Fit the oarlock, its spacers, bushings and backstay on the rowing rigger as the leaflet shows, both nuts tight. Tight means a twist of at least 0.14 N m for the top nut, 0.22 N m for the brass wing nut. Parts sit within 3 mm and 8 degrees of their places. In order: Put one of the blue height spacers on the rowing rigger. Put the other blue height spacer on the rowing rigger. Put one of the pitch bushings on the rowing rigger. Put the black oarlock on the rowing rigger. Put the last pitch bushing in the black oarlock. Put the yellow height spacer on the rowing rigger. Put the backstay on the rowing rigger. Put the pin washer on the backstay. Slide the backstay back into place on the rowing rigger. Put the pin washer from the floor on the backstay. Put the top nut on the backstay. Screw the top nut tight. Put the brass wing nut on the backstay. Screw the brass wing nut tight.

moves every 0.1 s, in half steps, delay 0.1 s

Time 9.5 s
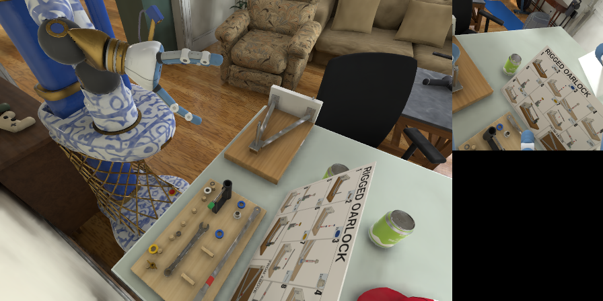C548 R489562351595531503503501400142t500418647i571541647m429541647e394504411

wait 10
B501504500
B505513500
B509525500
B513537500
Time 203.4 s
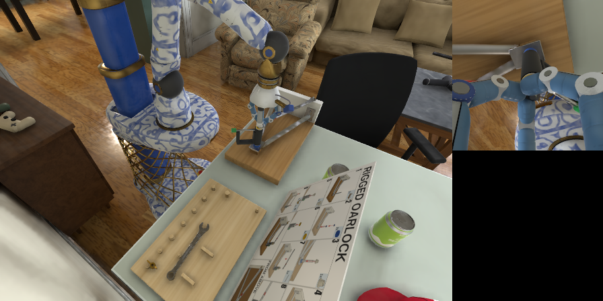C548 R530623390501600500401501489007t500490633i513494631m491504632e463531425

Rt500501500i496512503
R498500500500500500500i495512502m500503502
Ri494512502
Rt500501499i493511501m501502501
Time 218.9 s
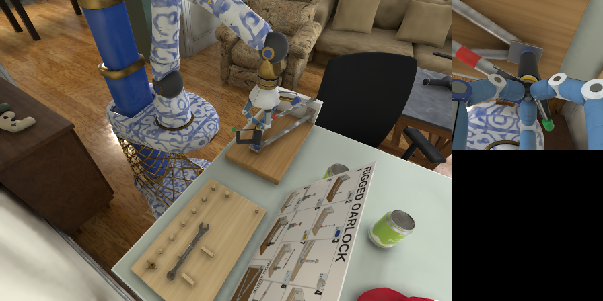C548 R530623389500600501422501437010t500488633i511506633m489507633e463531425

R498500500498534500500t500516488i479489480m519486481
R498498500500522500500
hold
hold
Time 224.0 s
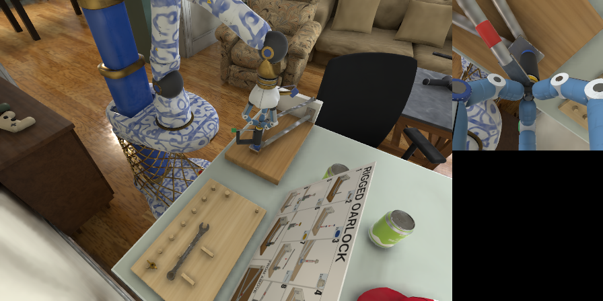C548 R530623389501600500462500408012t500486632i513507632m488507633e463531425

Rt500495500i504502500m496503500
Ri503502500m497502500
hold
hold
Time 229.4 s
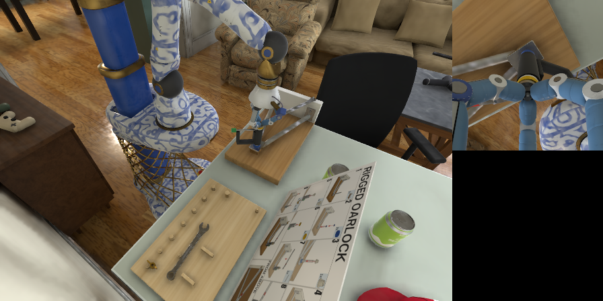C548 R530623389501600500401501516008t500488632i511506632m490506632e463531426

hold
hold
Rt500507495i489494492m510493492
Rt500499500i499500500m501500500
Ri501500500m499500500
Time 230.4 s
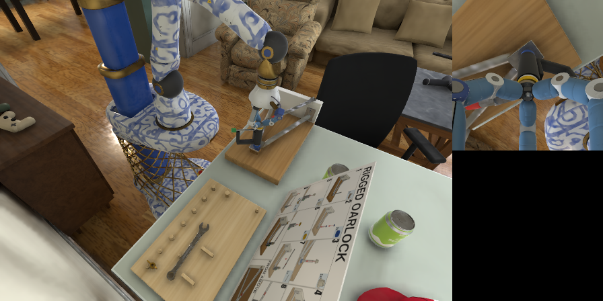C548 R530623389501600500402501519014t500485632i513507632m488507632e463531426

hold
hold
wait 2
R500500500500460500500
R500500500500418500500
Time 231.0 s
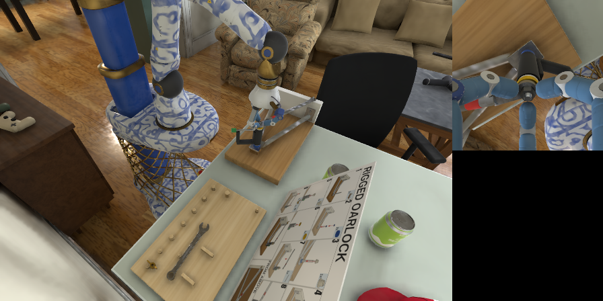C548 R530623389501600500402501519020t500481632i516509632m485509633e463531426

R500498500500404500500
R500498500500404500500t500503500i498499500m502499500
R500500500500404500500t500505500i496498500m504497500
R498500500500410500500
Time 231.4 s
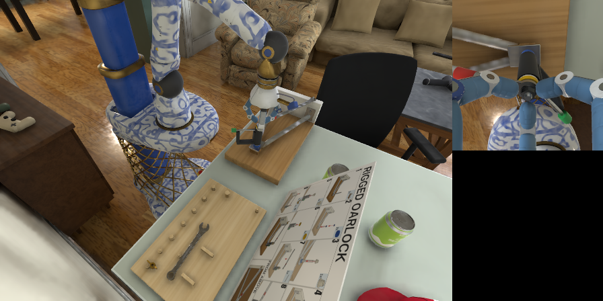C548 R530623389501600500416500445019t500483632i515509632m485509633e463531426

R498500500500446500500t500504501i496498500m504497500
R500500500500482500500t500504501i496498500m504498500
Ri501500500m505498500
Rt500502498i497498497m504498497
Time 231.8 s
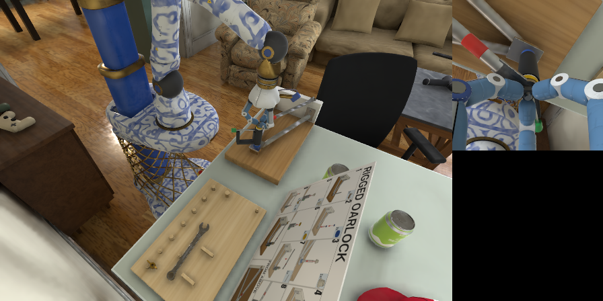C548 R530623389501600500439500421010t500487633i512507633m489506633e463531426

Rt500507494i489493491m512494491
Rt500513489i481489484m518490483
R500500500500502500500t500511492i485491488m515491487
R500500500500514500500t500509493i486492489m514492488
R500500500500526500500
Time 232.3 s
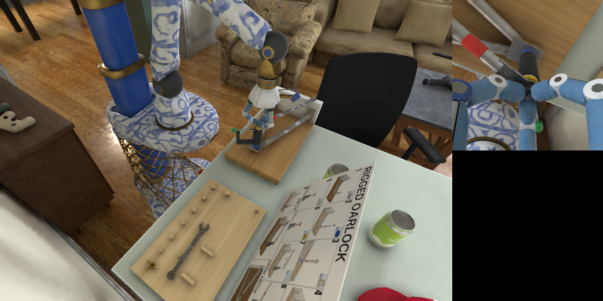C548 R530623389501600500436500423008t500488632i511506631m490506632e463531426

R500500500500530500500t500510492i484491488m515491487
R500500500500530500500t500512491i482491486m517490485
R502500500502532500500t500514490i480490484m518488483
R500500500502532500500t500515489i479490483m519488481
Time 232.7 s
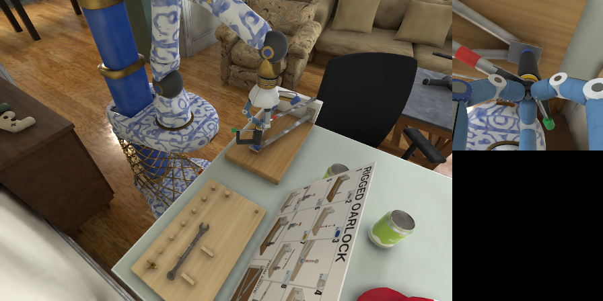C548 R530623389501600500422500438008t500488632i512506632m491506632e463531426

R500500500500532500500
R500500500500532500500
R500500500500532500500
R500502498500530502500
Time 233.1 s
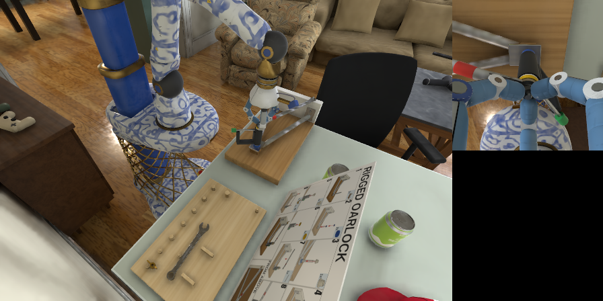C548 R530623389501600500408501461009t500488632i513505632m491507633e463531426

R500502498500518502500
Rt500515488i477491482m518485480
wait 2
Rt500508494i487496492m510491491
Rt500501500i499500500m501500500
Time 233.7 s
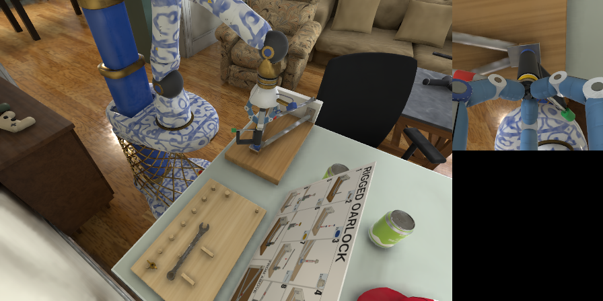C548 R530623389501600500405500468009t500488633i513505632m491508633e463531426

Rt500499500i501500500m499500500
R500502500t500498500i502501500m498501500
Rt500497500i502502500m498501500
Rt500497500i503502500m497502500
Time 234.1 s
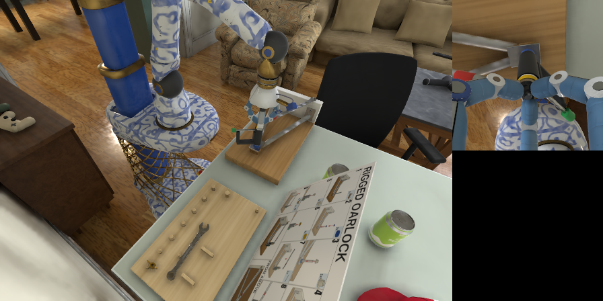C548 R530623389500600500405500468012t500486633i514505632m490508633e463531426

Rt500495500i503503500m494502500
Ri502503500
Rt500498500m496500500
hold
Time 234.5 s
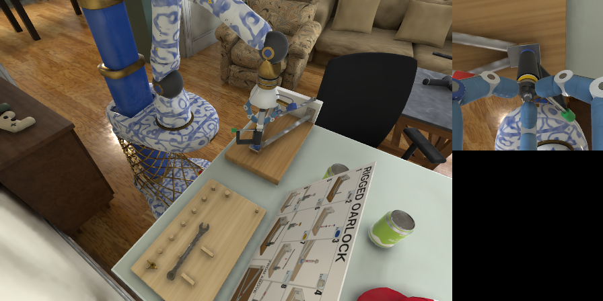C548 R530623389500600500405500468021t500481633i516508632m485510633e463531426

Ri500501500
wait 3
R500498500500494500500
R500498500500462500500
R500500500500426498500
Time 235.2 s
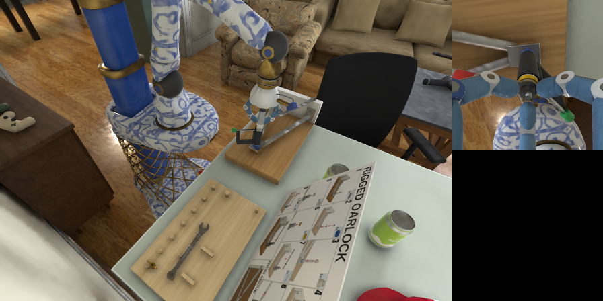C548 R530623389500600500407500462022t500481633i516509632m484510633e463531426

R500500500500410498500
R500500498500408500500
R500500498500408500500
R500500500500408500500t500503500i498499500m503498500
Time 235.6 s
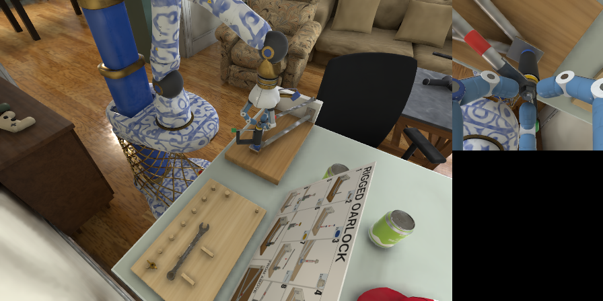C548 R530623389501600500451500413022t500481633i516509632m484510633e463531426

R500498500500408500500t500505500i496498500m505497500
R500500500500416500500t500505500
R500500500500448500500t500504500i496498500m505497499
Rt500504500i496498500m505497499
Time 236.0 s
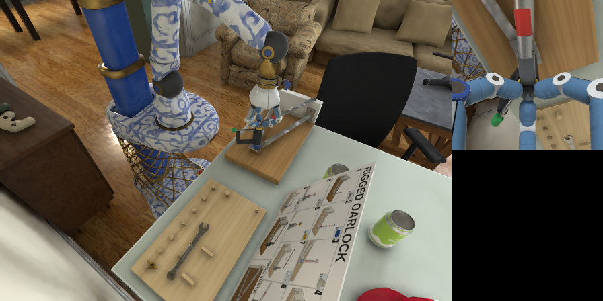C548 R530623389500600500513500401013t500486633i513508632m488507633e463531426

Rt500504500i496498500m501500499
Rt500500499i500499500m501500499
Rt500505496i492495494m509495493
Rt500510492i486492488m516491488
Rt500511492i485492487m516491487
R500500500500512500500t500510493i486493489m515491489
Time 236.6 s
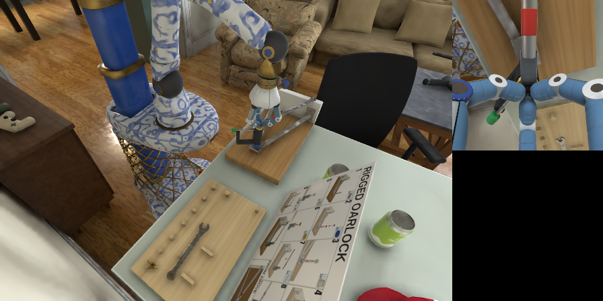C548 R530623389500600500516500401008t500489632i511506632m490506632e463531425

R500500500500524500500i486492488m515491488
R500500500500530500500t500511492i485492487m515490487
R500500500500530500500i483492486m516490486
R500502500500530500500t500512491i482492485m516489485
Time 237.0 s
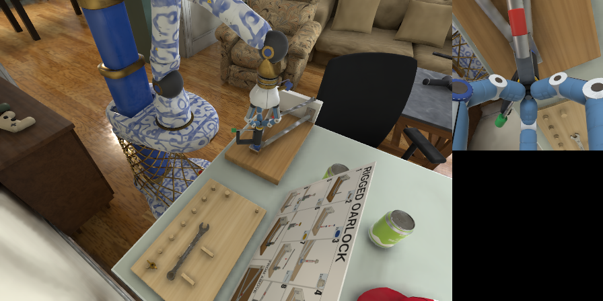C548 R529622389500600500496500400008t500488632i512505632m491507632e463531426

R502502500500530500500m516488485
R502502500500530500500t500513490i480492484m516487484
R502502500500528500500i479492482m517486483
R502502500500518500500t500514489i478492482m517485482
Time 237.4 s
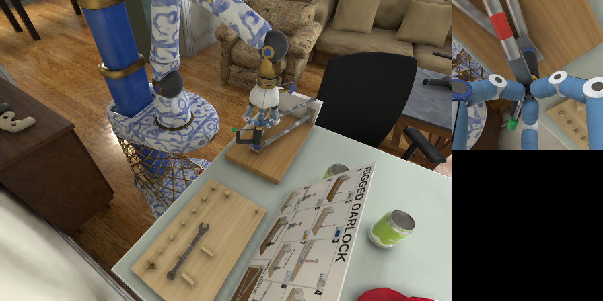C548 R529622389501600500475500403009t500488632i513504633m491509633e463531426

hold
Rt500515488i476493480m518483481
hold
Rt500512491i481494486m514486486
Rt500504497i493498496m505495496
Rt500499500i501500500m499500500
Rt500498500i501501500m499501500
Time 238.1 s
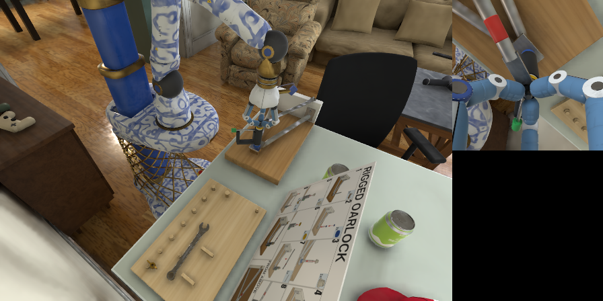C548 R530622389501600500473500404009t500488632i513504633m491509633e463531426

R500502500t500498500i502501500m498501500
Rt500497500i503502500m498501500
Rt500495500i504503500m494502500
Ri502503500m495501500
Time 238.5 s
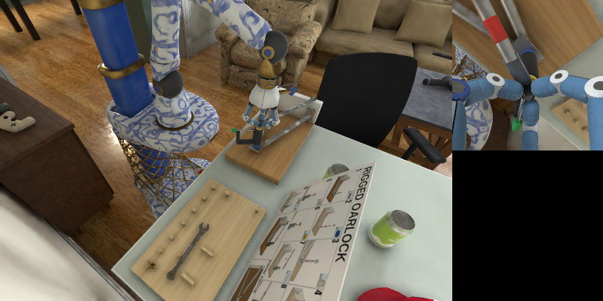C548 R530623389501600500472500404013t500486632i515505633m490510633e463531426

Ri501503500m496500500
Rm498499500
hold
Ri499501500
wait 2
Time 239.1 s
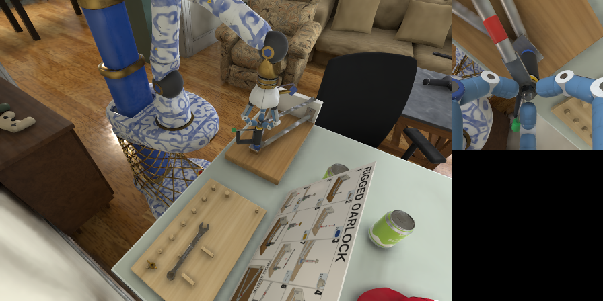C548 R530623389501600500472500404021t500481632i516509632m484510633e463531426

R500500500500476500500
R500500500500452500500
R500500500500442500500
R500500500500446500500
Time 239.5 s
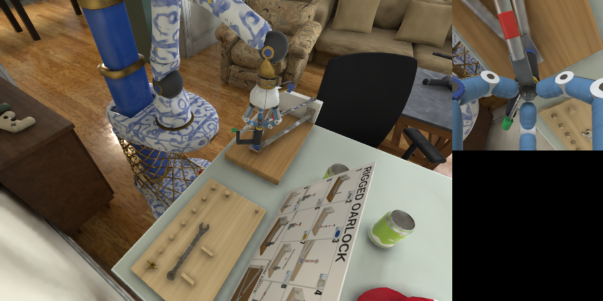C548 R530623389501600500502500400021t500481632i516509632m484510633e463531426

R500500500500468500500
hold
R500498500500498500500
Rt500503500i498499500m502498500
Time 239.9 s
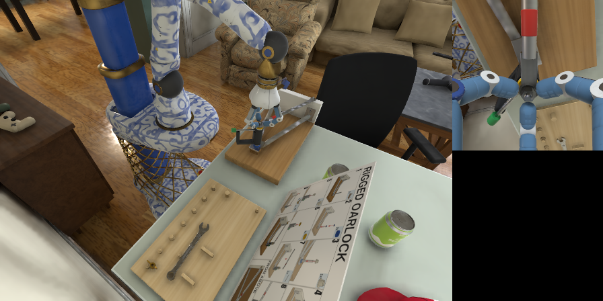C548 R530623389501600500516499401021t500481632i516509632m484510633e463531426

Rt500505500i496498500m504497500
hold
Rt500504500i496497500m504497500
Rt500504500i496497500m504497500
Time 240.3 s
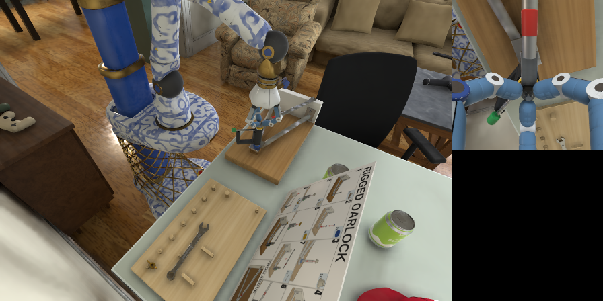C548 R530623389501600500516499401013t500486632i513507632m488507633e463531426

Rt500504500i496497500m505497500
Rt500504501i500501500m500500499
R500502500t500504497i492496494m508496494
Rt500510491i484491486m516491485
Rt500514487i479487480m521488480
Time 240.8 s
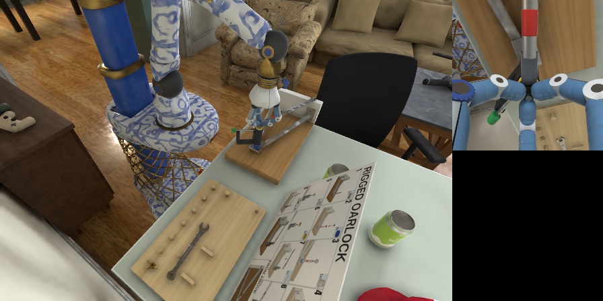C548 R530623389501600500516499401008t500489633i511506632m489506633e463531426

Ri480488482m521488482
Rm521489481
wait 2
R500500500500510500500
R500500500500522500500
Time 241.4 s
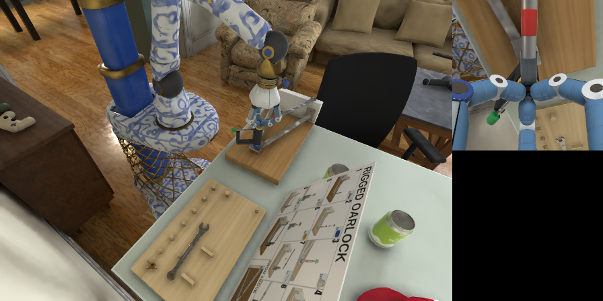C548 R530623389501600500515499401007t500489632i511506632m489506632e463531426

R500500500500526500500
R500500500500524500500
R500502500500524500500
R500502500500524500500
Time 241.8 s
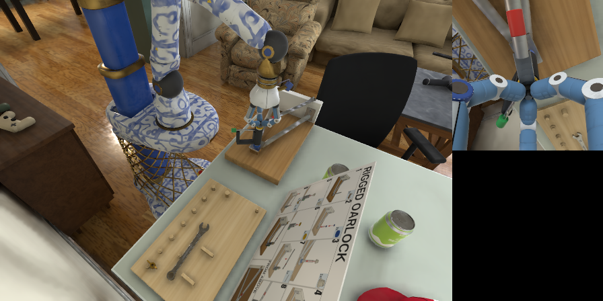C548 R530622389501600499497499400008t500489632i512505633m490507633e463531426

R500502500500516500500i478490481
hold
Rm519486481
hold
Rt500511491i482492486m515489487
Rt500504497i493497496m506496496
Rt500499500i500500501m500501500
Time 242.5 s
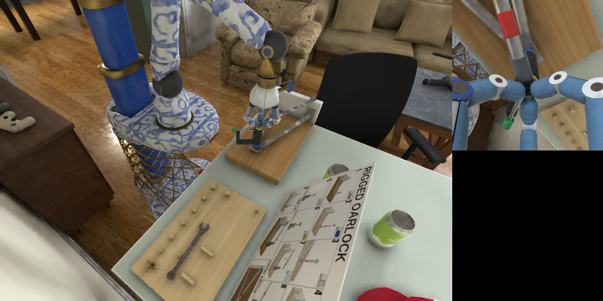C548 R530622389501600499489499401009t500488632i512505633m490507633e463531426

Rt500499500i501501500m499501500
Rt500498500i502501500m498501500
Rt500497500i503502500m497501500
Rt500494500i505503500m494502500
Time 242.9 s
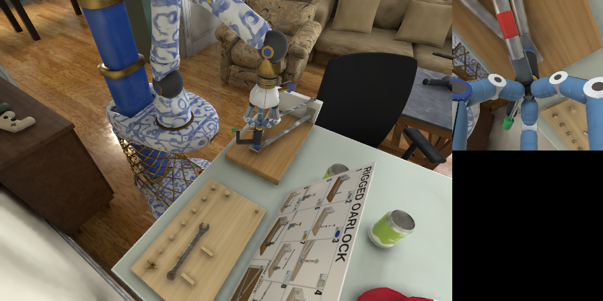C548 R530623389501600499488500401012t500487632i514505633m489508633e463531426

Ri503503500
Ri501503500m496501500
hold
hold
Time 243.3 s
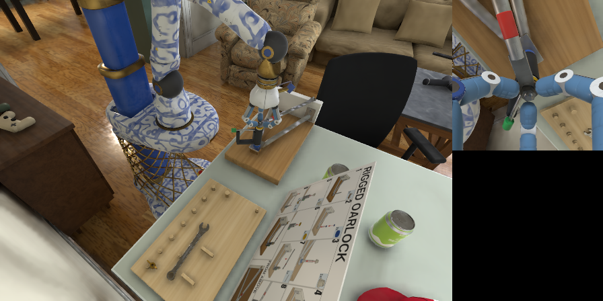C548 R530623389501600499488500401021t500481632i516509633m484510633e463531426

hold
R500476498t500495500i504503500m496502500
R497456495500498498500
R480458476496496493500m496502500
R460470452491494488500t500498500
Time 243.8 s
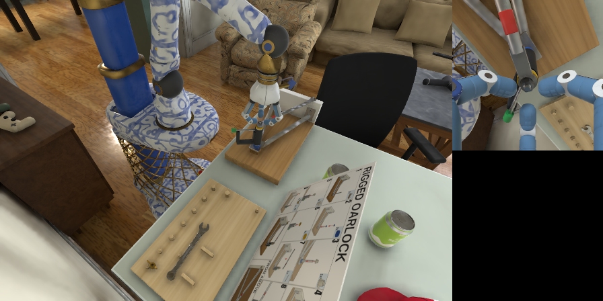C548 R529617388502600499489499401029t500477632i519511633m481511633e459530428

R445480433484490483500
R437490420477486481500
R435498421471486482500
R437502424468488485500
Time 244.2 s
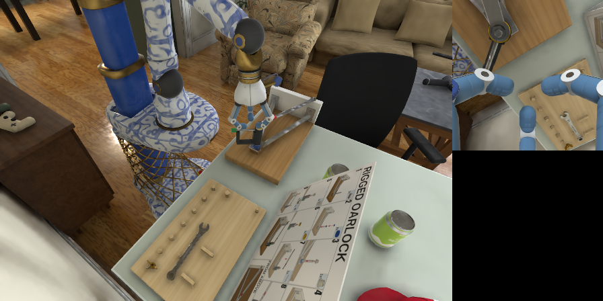C548 R518613374514598488496489401031t500476632i520512633m479512633e451529433

R440504428465488490500
R443508429464486494500
R443510429463486498500
R442512427464488502500
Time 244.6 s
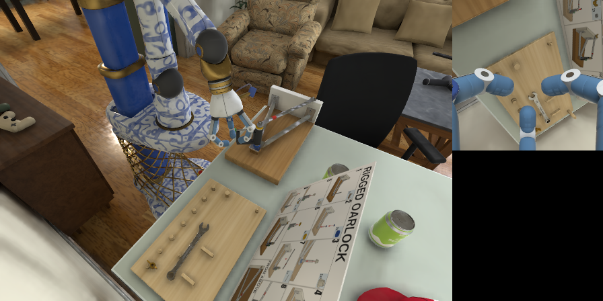C548 R504614355526590464505462408032t500476632i520512633m479512633e442529439

R439514424465488508500
R438518420468488513500
R438522418480488519500
R435524414491488525500
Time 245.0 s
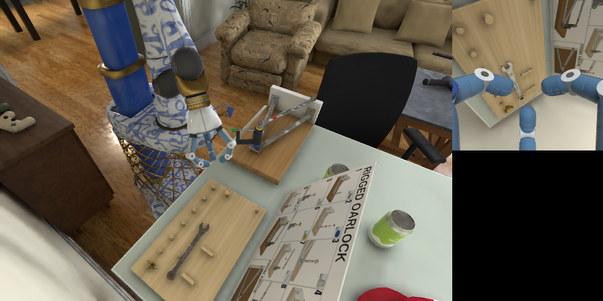C548 R492617340525581447515443419032t500476632i520512633m479512633e443529437

R437526414504488528500
R440528415515488529500
R442530417523486528500
R445532422526486523500
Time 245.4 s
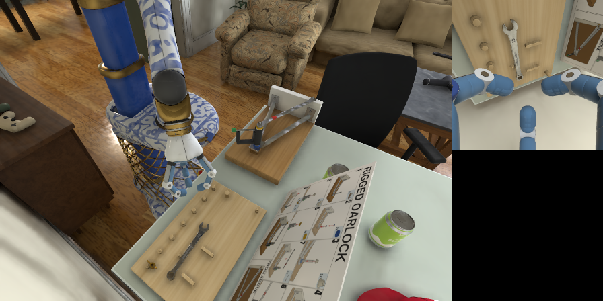C548 R478623322513586452534450420032t500476632i520512633m479512633e454530422

R448536426527486518500
R448542428530486516500
R448552428531486511500
R451560431531486509500
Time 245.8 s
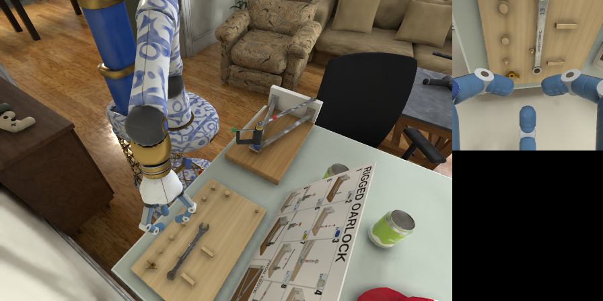C548 R465631306504596473549475416032t500476632i520512633m479512633e464540397

R456572440528488506500
R464578451523490503500
R476566469515492503500
R491548486506496501500
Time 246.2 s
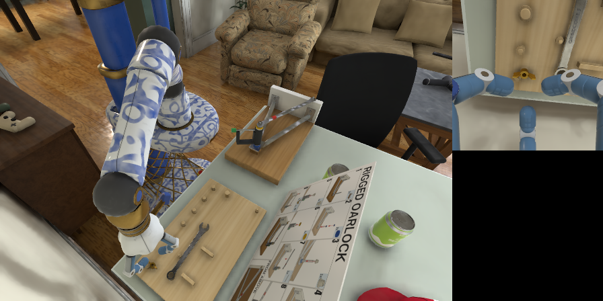C548 R455646293500600497558497418032t500476632i520512633m479512633e463559372

R499524496
hold
hold
R500498500500500500500
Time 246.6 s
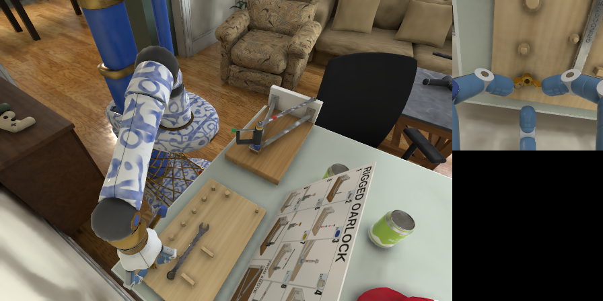C548 R454653291500600500559500419032t500476632i520512633m479512633e462564368

hold
hold
R498520500
R496540499
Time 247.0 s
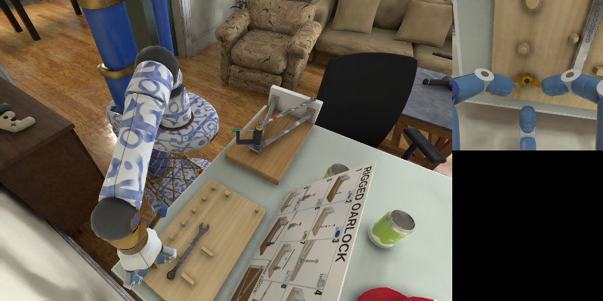C548 R454653291500600500559500419032t500476632i520512633m479512633e462565367

R498540498
R500530500
R500516502
hold
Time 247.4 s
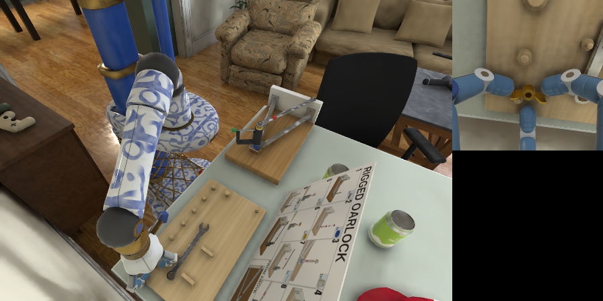C548 R454661291500600500559500419032t500476632i520512633m479512633e462567365

Ri501500500
Rt500503500i498498500m502499500
Rt500506500i496497500m504498500
Rt500505500
Ri496498501m503498501
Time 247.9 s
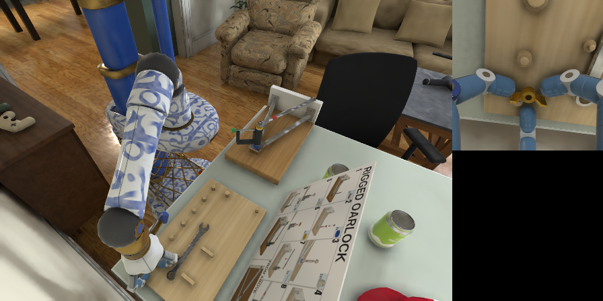C548 R453661291500600500559500419026t500480632i518510632m482511632e462567366

Rt500500501i496498501m503498501
Rt500498501i496498501m503498501
Ri496498500m504498500
Rt500498500i501500500m504498500
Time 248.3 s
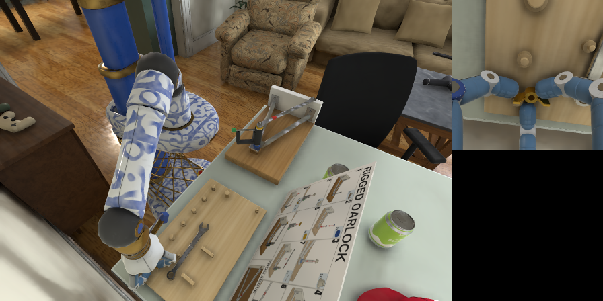C548 R454661291500600500559500419020t500481633i515509633m485509632e462567366

Ri501501500m504498500
Rm504498500
Rm504498500
Rt500502500i498499499m501499499
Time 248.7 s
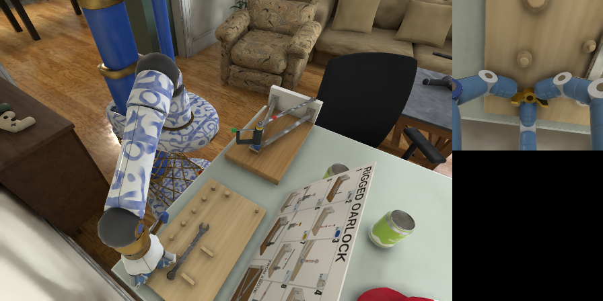C548 R453661291500600500559500419018t500479632i514508632m489507632e462567366

Rt500505498i494497497m504497497
Rt500507496i491495494m507495494
hold
R500502500t500506497i492495495m508495494
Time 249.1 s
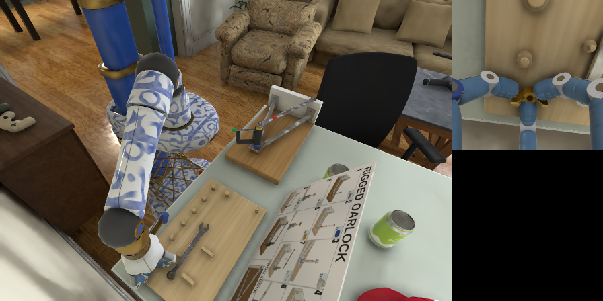C548 R454661291500600500559500419014t500481631i513507631m490507631e462567366

Rt500503499i495498498m505497497
Rt500503500i494499498m506497497
Rt500504499i493498497
Rt500505498i492497496m507496496
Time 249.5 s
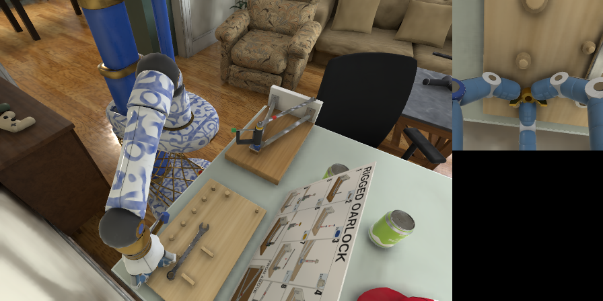C548 R454661291500600500559500419012t500483631i513506631m490506631e462567366

hold
hold
hold
R498488498
R498470500498500500500
